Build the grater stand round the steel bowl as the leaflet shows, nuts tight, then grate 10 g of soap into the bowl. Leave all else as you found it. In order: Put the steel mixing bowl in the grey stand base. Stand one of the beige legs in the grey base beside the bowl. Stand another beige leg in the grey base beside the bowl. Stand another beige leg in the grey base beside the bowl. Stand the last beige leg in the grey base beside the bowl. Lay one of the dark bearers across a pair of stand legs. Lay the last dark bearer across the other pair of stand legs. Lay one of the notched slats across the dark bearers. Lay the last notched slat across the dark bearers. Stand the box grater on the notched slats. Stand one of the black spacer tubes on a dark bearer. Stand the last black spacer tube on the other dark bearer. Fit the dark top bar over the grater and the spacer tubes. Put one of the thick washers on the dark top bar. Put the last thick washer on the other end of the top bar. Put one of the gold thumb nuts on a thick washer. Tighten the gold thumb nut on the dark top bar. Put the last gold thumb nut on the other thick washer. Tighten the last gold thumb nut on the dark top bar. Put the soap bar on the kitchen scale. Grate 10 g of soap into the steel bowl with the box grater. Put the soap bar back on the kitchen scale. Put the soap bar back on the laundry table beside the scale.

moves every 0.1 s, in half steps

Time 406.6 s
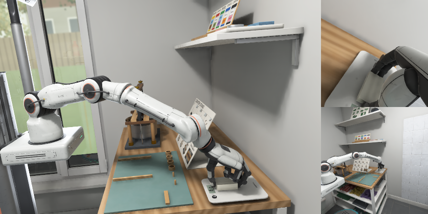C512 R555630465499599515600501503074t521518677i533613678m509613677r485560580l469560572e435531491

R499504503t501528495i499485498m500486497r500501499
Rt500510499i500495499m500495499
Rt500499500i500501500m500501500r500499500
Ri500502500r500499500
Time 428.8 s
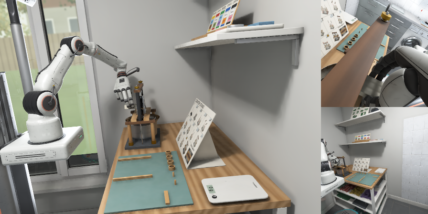C512 R447581634518598498501498400044t520535676i533599678m509600678r485561579l469559572e384483582

R511416499
R507466496
R503578496
R504530500
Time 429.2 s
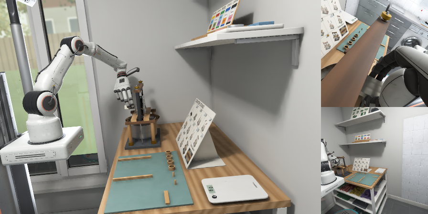C512 R447581634517598498501498400044t520535676i533599678m509600678r485561579l469559572e384483582

R510414501
R507466496
R502580495
R504528500
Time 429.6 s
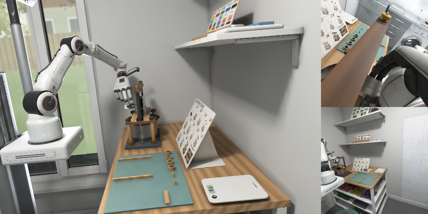C512 R447581634518598498501498400044t520535676i533599678m509600678r485561579l469559572e384483582

R509418500
R507468496
R502578495
R504528500
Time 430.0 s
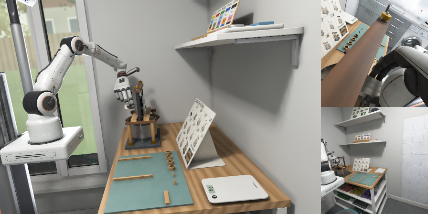C512 R447581634518598498501498400044t520535676i533599678m509600678r485561579l469559572e384483582

R510416501
R507464496
R502578495
R504528500
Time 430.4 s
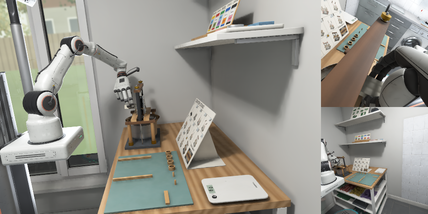C512 R447581634518598498501498400044t520535676i533599678m509600678r485561579l469559572e384483582

R509416500
R507466496
R502580495
R504528500
